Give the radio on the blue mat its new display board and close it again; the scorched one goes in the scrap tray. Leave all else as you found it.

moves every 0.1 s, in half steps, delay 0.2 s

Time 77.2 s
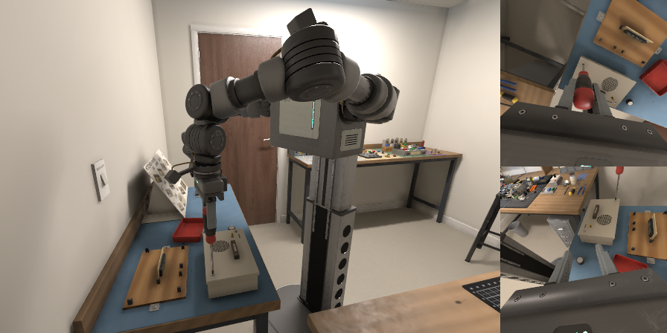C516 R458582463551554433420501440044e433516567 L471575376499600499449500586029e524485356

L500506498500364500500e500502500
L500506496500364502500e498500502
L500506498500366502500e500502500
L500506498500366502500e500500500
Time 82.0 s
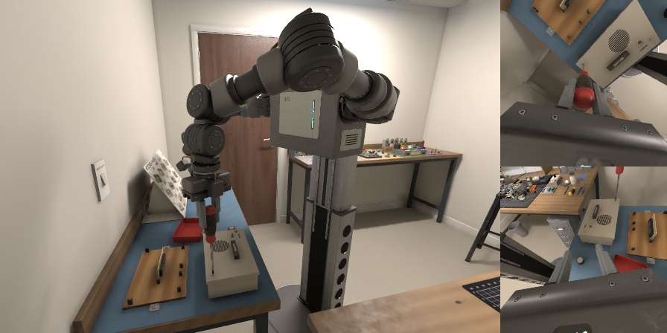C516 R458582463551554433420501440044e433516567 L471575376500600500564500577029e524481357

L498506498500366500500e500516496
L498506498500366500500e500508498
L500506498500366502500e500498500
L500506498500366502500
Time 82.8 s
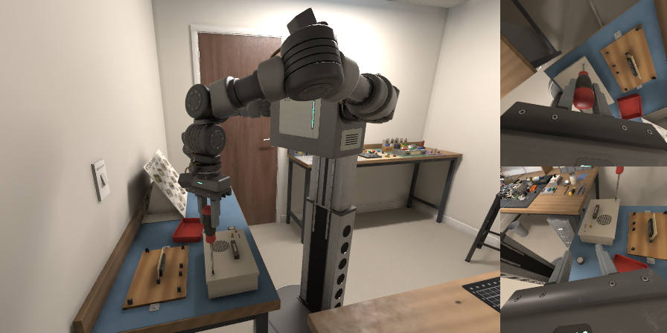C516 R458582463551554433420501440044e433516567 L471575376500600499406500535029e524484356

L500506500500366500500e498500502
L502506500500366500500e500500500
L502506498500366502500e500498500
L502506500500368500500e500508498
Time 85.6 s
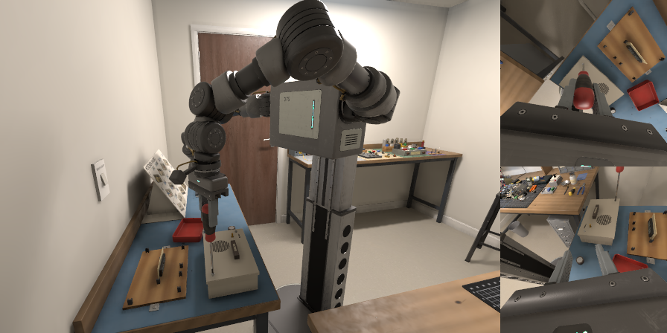C516 R458582463551554433420501440044e433516567 L470574376499600499441500581029e523474360

L502500502500632500500e502504496
L502500500500632500500e500504498
L502498500500632500500
L502498502500632500500e500500500
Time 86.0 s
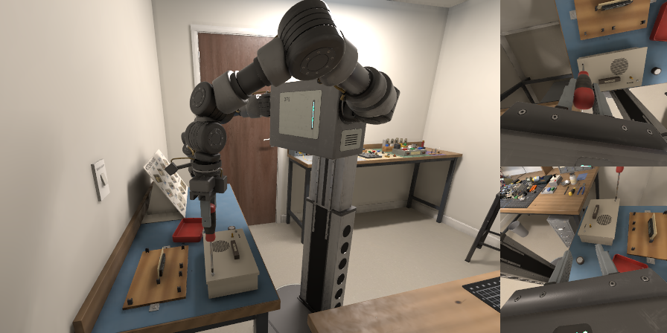C516 R458582463551554433420501440044e433516567 L471574376499600501538500593029e524474360

L502498502500630500500e498504500
L502500500500632500500e498504500
L502500498500632500500
L502504500500600500500
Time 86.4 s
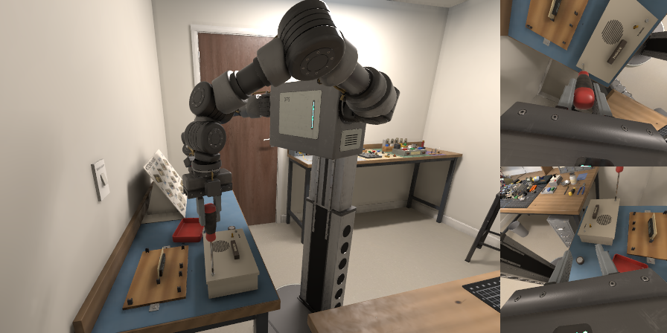C516 R458582463551554433420501440044e433516567 L471574376500600501592500540029e524474360

L502510500500542500500
L500512502500472500500
L500508500500416500500
L500506500502384500500
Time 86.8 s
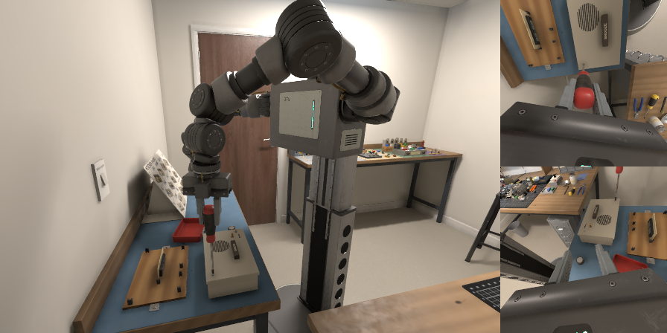C516 R458582464551554433420501440044e433516567 L471575376500600501600500495029e523474361

L498506498502368500500
L498506500502366500500
L498506500502366502500
L500506500502366502500e507522486
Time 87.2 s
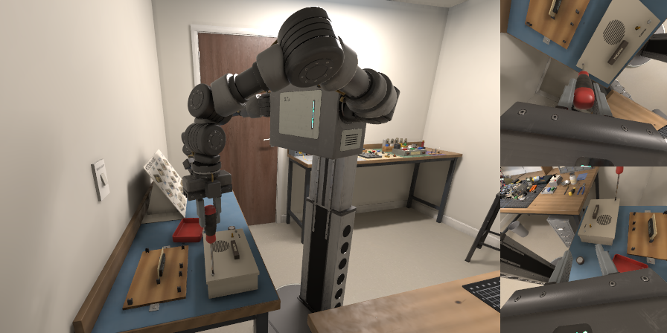C516 R458582463551554433420501440044e433516567 L471575376500600500572500569029e524479358

L498506498502364502500
L498506498502364500500
L498506498502366500500
L498506498500368502500e500508498
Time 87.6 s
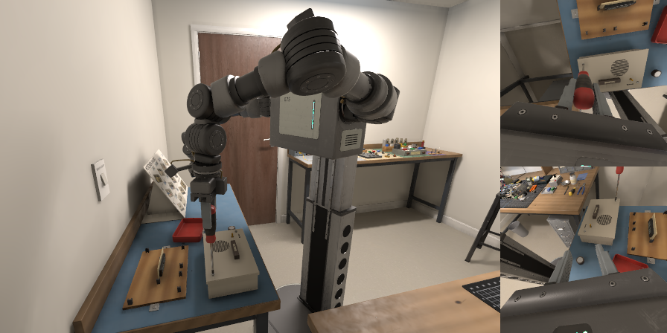C516 R458582463551554433420500440044e433516567 L471575376499600500501500600029e524482357

L500506498500366502500e500500500
L500506498500366502500e498498502
L500506498500366500500e500506498
L500506496502366500500e498500502
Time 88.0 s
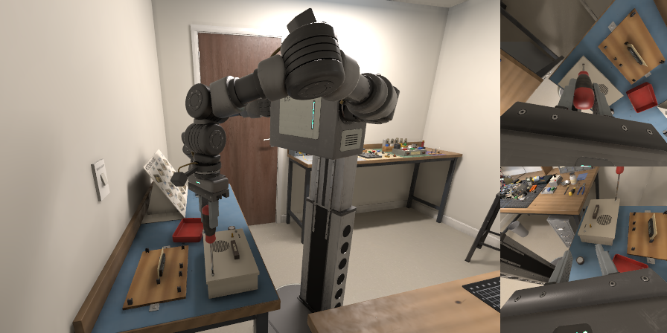C516 R458582464551554433420500440044e433516567 L471575376499600499416500555029e524484356

L500506498500366500500e500496502
L502506498500366500500e500502500
L502506500500366500500e500502500
L502506498500366500500
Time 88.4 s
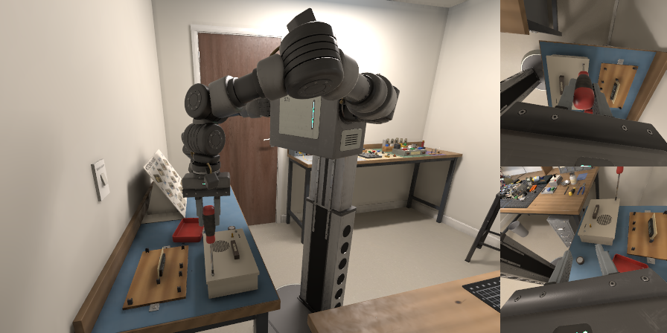C516 R458582463551554433420501440044e433516567 L471575375501600499405500469029e524484357

L502506498500366500500e500500500
L502506500500364500500
L502506500500364500500e500498500
L502506500500394500500
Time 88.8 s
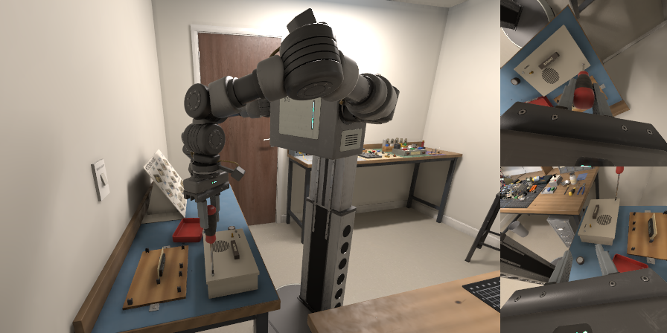C516 R458582463551554433420500440044e433516567 L471575376501600499465500406029e524484356

L500506498502442500500
hold
hold
L500506500500498500500
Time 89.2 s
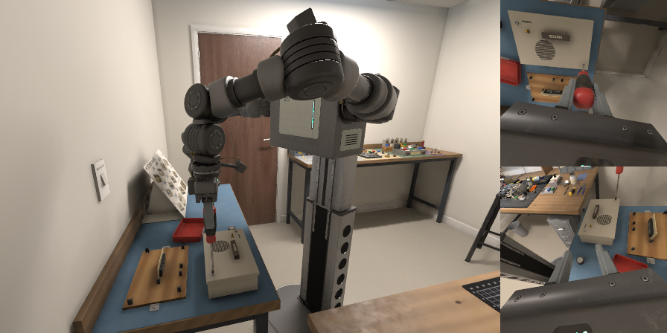C516 R458582464551554433420500440044e433516567 L471575376501600500512500401029e524485356

hold
hold
L500494500
L500482500
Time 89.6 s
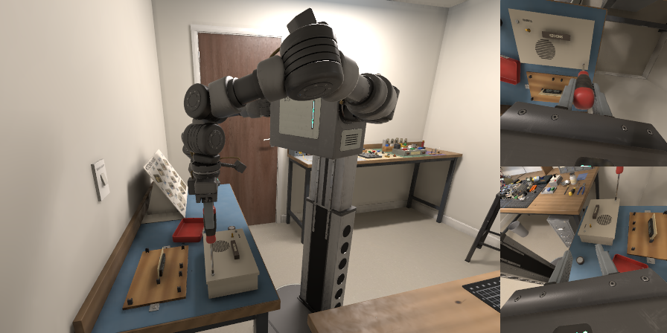C516 R458582464551554433420501440044e433516567 L471575376501600500513500401029e524485356

L500468498e504472504
L502462502500504500500e502460510
L504468510500524500500e499454516
L503480518500546500500e497462516
